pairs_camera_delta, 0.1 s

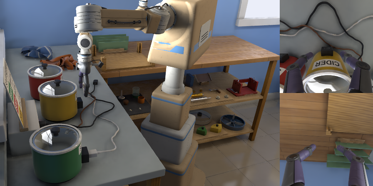R 10 -483 2124, -9 86 51, -91 14 -38, 58, tips 0 -37 146, 0 37 146. L -264 -17 1384, -11 89 43, 40 44 -81, 75, tips 0 47 146, 0 -45 147. Base. Camera 738, 6 -89 -45

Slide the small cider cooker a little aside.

R: grip=+1 thumb thumb_x=+0 thumb_y=+0 thumb_z=+0 index index_x=+0 index_y=+0 index_z=+1 | L: position x=-2 y=+9 z=+2 grip=-6 thumb thumb_x=+0 thumb_y=-6 thumb_z=+1 index index_x=+0 index_y=+5 index_z=+0 | base forward=+0 left=+0 turn_left=+0.0
